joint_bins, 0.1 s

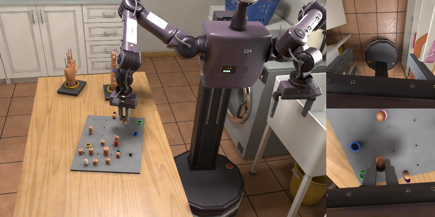R joints 34 127 -53 123 -63 18 117, 257 -511 953, 0 0 -100, -27 -96 0, 16. L joints 143 -1 -134 68 -77 64 144, 538 61 1184, 0 0 -100, 0 -100 0, 110. Torso joints 705. Base. Camera 1377 -495 1829, -80 11 -59, 9 99 6

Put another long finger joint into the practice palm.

126 132 129 116 125 136 115 0 128 128 128 128 128 128 128 255 128 128 128 128
